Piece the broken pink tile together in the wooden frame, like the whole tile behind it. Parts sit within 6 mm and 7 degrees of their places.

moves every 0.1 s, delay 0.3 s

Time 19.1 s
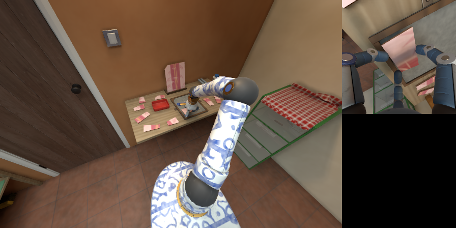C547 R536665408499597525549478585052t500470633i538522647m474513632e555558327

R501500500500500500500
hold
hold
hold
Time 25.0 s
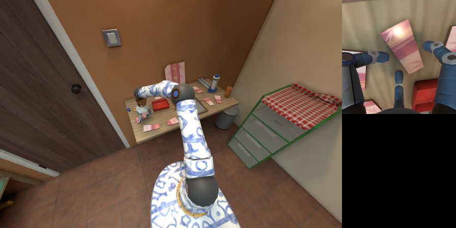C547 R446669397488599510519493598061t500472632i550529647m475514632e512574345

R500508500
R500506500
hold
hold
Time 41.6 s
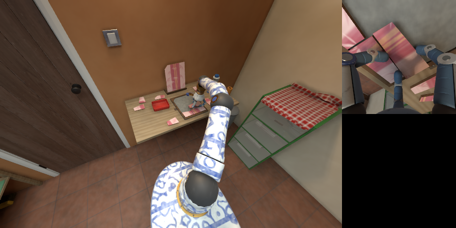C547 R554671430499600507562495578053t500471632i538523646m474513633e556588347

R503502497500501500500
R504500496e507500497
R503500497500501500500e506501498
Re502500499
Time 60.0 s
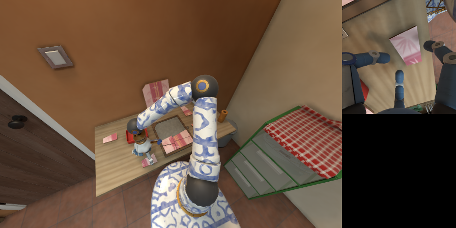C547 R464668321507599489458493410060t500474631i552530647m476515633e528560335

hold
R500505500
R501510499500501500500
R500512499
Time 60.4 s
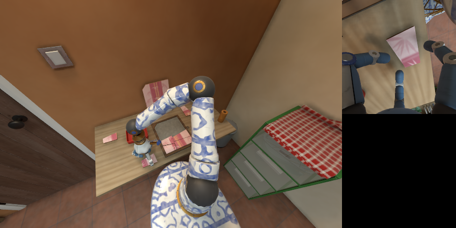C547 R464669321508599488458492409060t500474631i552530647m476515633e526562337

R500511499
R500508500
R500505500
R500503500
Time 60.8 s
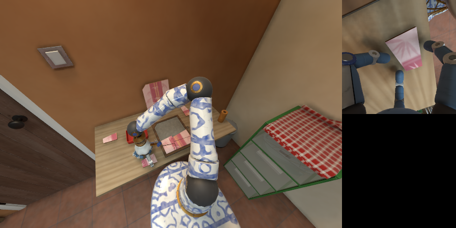C547 R464673320508599487457492410060t500474631i552530647m476515633e525563339

R500501500
hold
hold
Ri485491500
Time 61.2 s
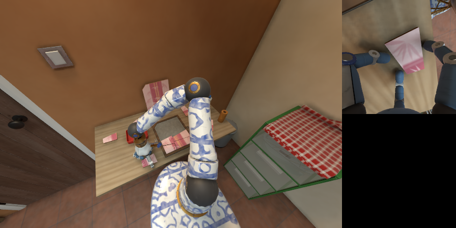C547 R464675320508599487457492410060t500474631i552530647m476515633e524565339

hold
Ri486492500
Ri486492499
Ri486492498
hold
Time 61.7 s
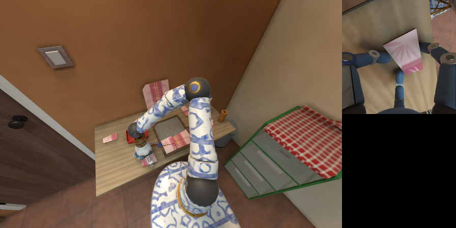C547 R464675320508599487457492410055t500474631i545526647m476515633e524565339

hold
hold
Rt500502499i489492499
hold
hold
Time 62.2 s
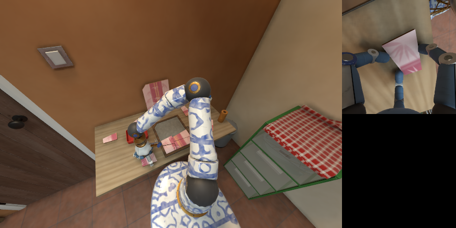C547 R464675320509599487458492410053t500472631i541524647m475514633e524565340

R500496500
R500490501
R500481501502502501500
R501474503505506503500e515482484
R502471507508513505500e519475475
R503472512509521506500
R504478518510531508500
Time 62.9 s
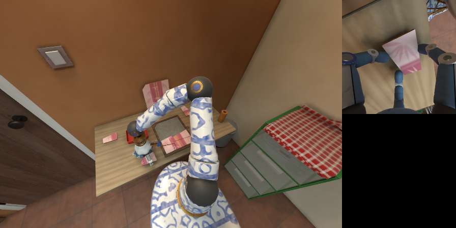C547 R464670321508599488457493410053t500472631i541524647m475514633e526562337

R505485523510539509500
R506492526507545510500
R507497528504547510500
R508500528502548510500
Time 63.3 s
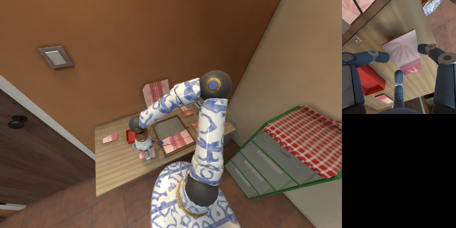C547 R464660325499600498438498422053t500472631i541524647m475514633e533550324

R509500527500548509500e491490482
R511500524499548509500e492493486
R513500522498548509500
R514499519497548509500
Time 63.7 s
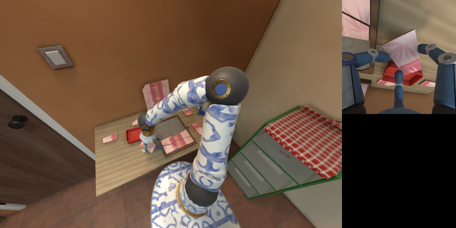C547 R467658338488598513402490484053t500472631i541524647m475514633e532541310

R515499518496547509500
R518500515496547509500
R519500513496547508500
R520499510495547508500
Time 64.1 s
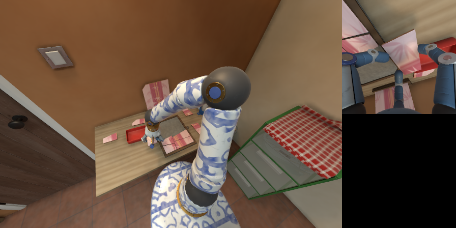C547 R472658346487597518412480544053t500472631i541524647m475514633e529539305

R521500509495547508500
R521504508494546507500
R519509506492542505500e502504511
R516517505490535502500
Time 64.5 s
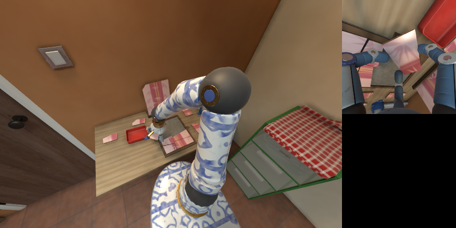C547 R480658353488597520472477593053t500472631i541524647m475514633e527537301

R512521504489527500500
R507519502491517499500
R504512501495509498500
R502506500498503499500
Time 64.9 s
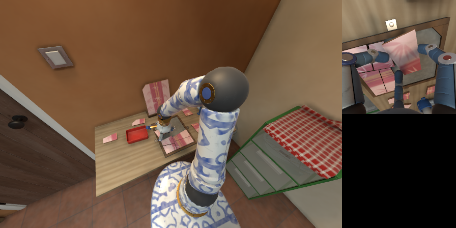C547 R488662356493599515532488594053t500472631i541524647m475514633e527539305

hold
hold
R500499500
hold
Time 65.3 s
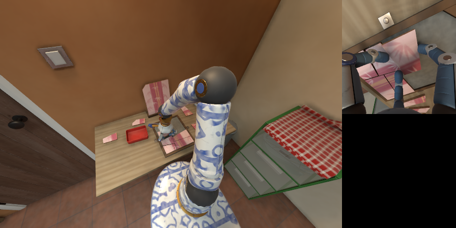C547 R491668356497600507548496588053t500472631i541524647m475514633e527542312

R500502500
R501504500500499500500
R501505500
R500505500
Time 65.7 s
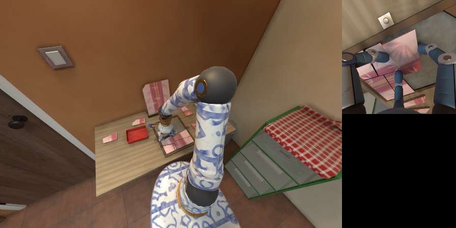C547 R491668356496600507547496588053t500472631i541524647m475514633e527542312

R499505499
R500505500
R501505500
R501504498
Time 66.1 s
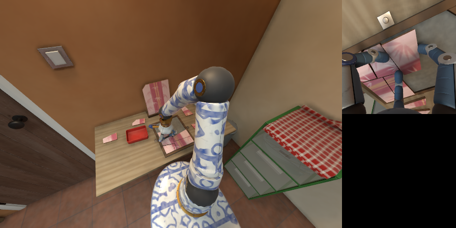C547 R491670356496600507547496588053t500472631i541524647m475514633e526543314

R500502495500501501500
R501500494
R501500496500501500500
hold
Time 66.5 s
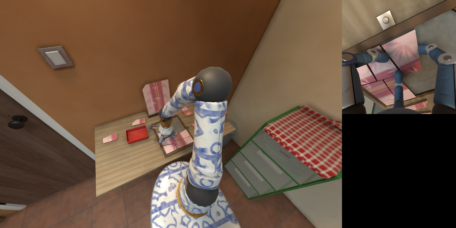C547 R491672355496600507547496588053t500472631i541524647m475514633e526544315

hold
hold
Ri513508500
Ri515509499
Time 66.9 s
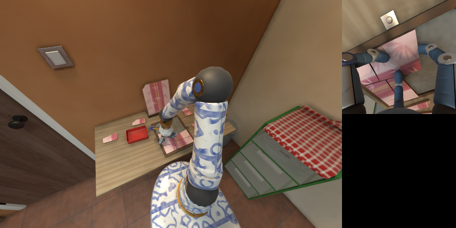C547 R491672354496600507548496588053t500472631i541524647m475514633e526543314

hold
Ri509505499
Ri501500500
Ri497498500
hold
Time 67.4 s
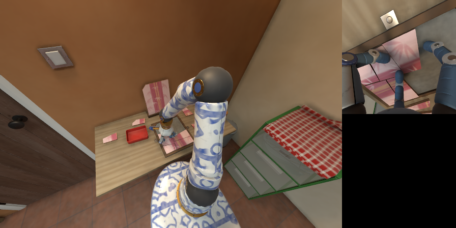C547 R491672354496600507548496588061t500474630i553531647m476515633e526543314

hold
hold
R500491500
R499481500
R497474500502500501500
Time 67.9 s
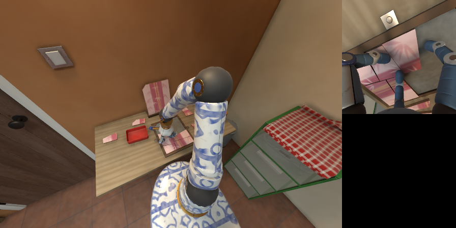C547 R491672354496600507548496588061t500474630i552531646m476515633e526543314

R493473499504501502500
R485476498507501503500
R474482498508501505500
R462490497509502507500
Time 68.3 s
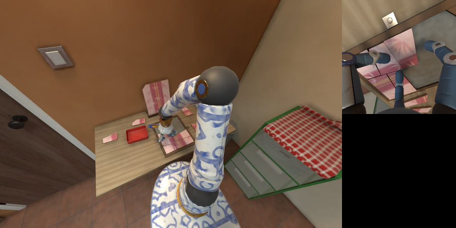C547 R490666354495600508548495588060t500474630i552530646m476515633e527540309

R452497497508503509500
R443500496507502510500
R437500496506502511500
R435500495505502512500
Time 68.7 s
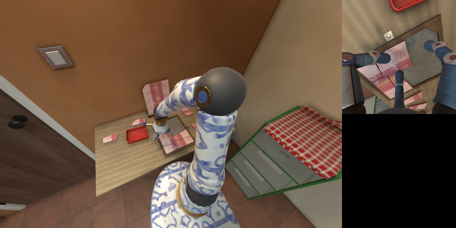C547 R480658354489598519551489585060t500474630i552530646m476515633e523537300

R435500496504502513500
R435501496502502513500
R435501496501502511500e467512506
R435500497499502508500e468515510
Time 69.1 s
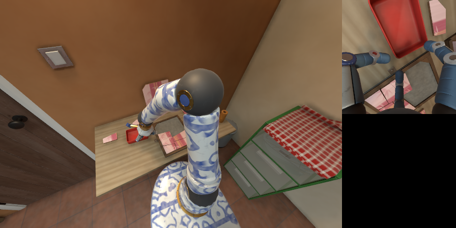C547 R455658352476593528555489583060t500474630i552530646m476515633e513539301

R436501498497502506500e469518514
R438505498495502500500e467524521
R444511498493502493500
R453519499491503484500
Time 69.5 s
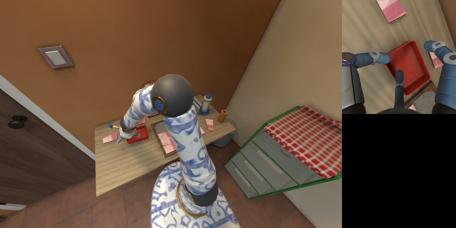C547 R427658350464588530559497581060t500474630i552530646m476515633e499543304

R464523500490503479500
R477520499492503481500
R488513499495502487500
R496506500498501494500
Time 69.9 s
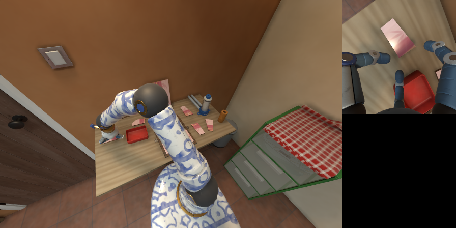C547 R404663349474594522562498579060t500474630i552530646m476515633e483557314

R500502501499500498500
hold
R500499500
R500500500
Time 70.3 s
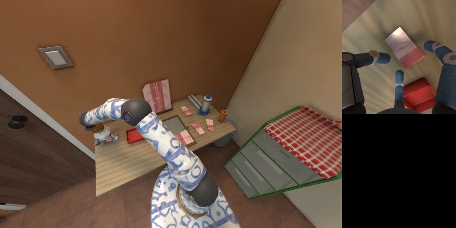C547 R398669349495599515563492577060t500474630i552530646m476515633e471571318

R501504500
R501509499
R501511499
R500511500
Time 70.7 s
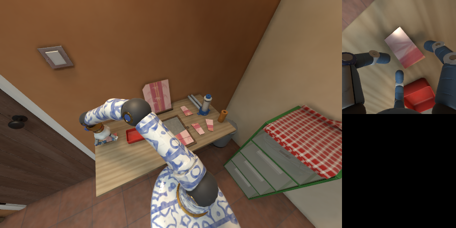C547 R398670349495599514563492577060t500474630i552530646m476515633e471571318

R500508500
R500506500
hold
hold
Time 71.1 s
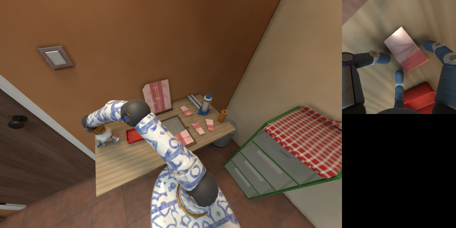C547 R398674349495599514563492577060t500474630i552530646m476515633e470573319

hold
Ri486491500
hold
Ri486492500
Ri488493500
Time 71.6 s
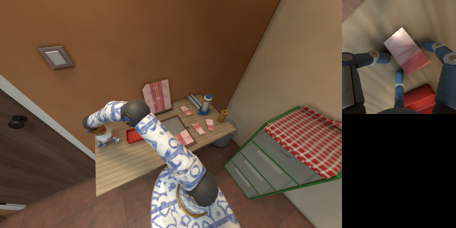C547 R398675349495599514563492577060t500474630i552530646m476515633e470574319

Ri487493499
hold
R501501499500500500500
Rt500502499
